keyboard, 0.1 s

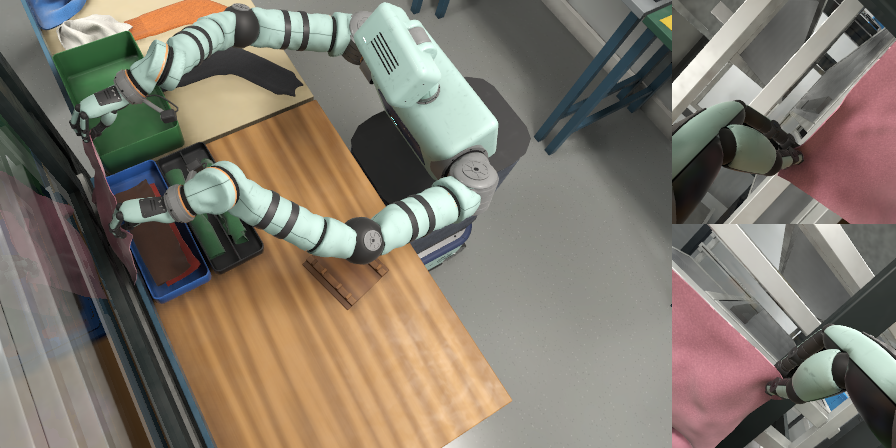R -401 862 548, -47 84 -27, -73 -54 -41, 0, tips 13 33 105, 18 42 105, 4 42 105. L -306 859 356, -56 81 -19, 76 59 26, 0, tips 17 -37 104, 20 -44 106, 4 -38 104. Base. Camera 1938, 8 91 40, 100 -8 0

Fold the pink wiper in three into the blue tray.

R> f1 w1 L> d1 w1
